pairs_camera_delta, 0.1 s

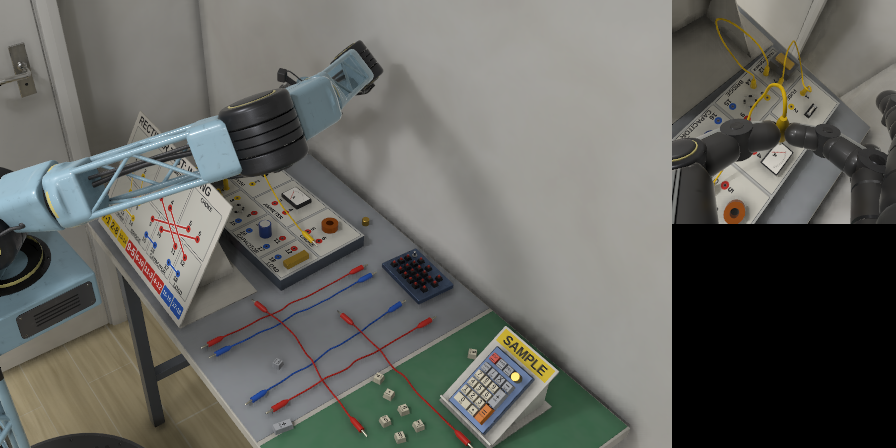R -128 -215 1924, -61 36 70, 25 -75 61, 3, tips 0 -16 158, 30 94 177, 0 11 161, -30 94 177. Base. Camera 1358, 1 -76 -65

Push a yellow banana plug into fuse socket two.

position x=-31 y=+7 z=+48 rotation rx=+1.3 ry=-2.0 rz=+5.1 grip=-3 thumb thumb_x=+0 thumb_y=+18 thumb_z=-13 index index_x=+0 index_y=+0 index_z=+0 middle middle_x=+0 middle_y=-29 middle_z=-24 ring ring_x=+0 ring_y=+0 ring_z=+0 | base forward=+0 left=+0 turn_left=+0.0
